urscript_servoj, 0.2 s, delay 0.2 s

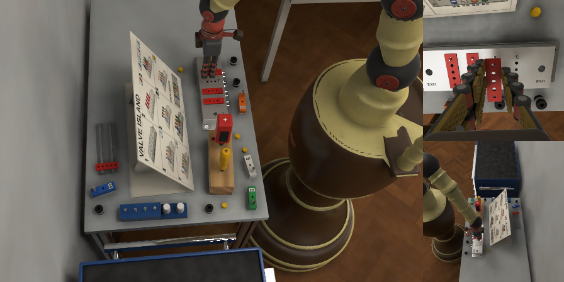R joints 30 16 37 100 1 27 -32, 456 -242 109, 0 1 -100, 0 -100 -1, 22. Torso joints 310. Base. Camera 616 617 1280, -11 -45 -89, -99 10 7
servoj([0.5241, 0.2738, 0.6455, 1.7534, 0.0257, 0.4715, -0.5502])
rq_move(213)
set_torso([0.310])
set_base([0.000, 0.000, 0.0000])

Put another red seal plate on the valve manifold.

servoj([0.5329, 0.3214, 0.6798, 1.7362, 0.0199, 0.4012, -0.5537])
rq_move(220)
set_base([0.000, 0.000, -0.0001])
